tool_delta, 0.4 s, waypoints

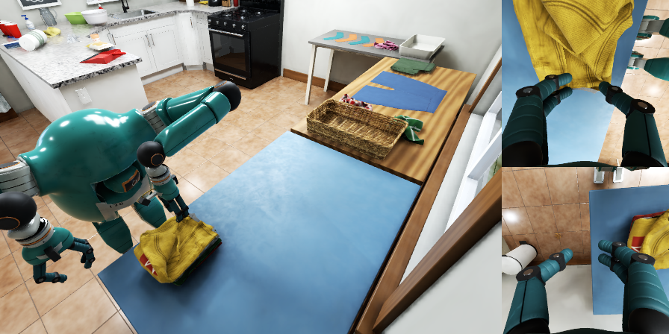R -465 595 296, 0 100 0, 66 0 75, 37, tips 0 -28 145, 12 27 146, -12 27 146. L -264 640 506, 5 100 -4, -77 7 64, 39, tips 0 29 145, 12 -27 147, -12 -28 146. Base. Camera 1574, -2 66 75, 100 3 0

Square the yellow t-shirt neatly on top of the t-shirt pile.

R500500500t500500500i500500500m500500500 L592539497504499488501t500500500i500500500m500500500 B500500500
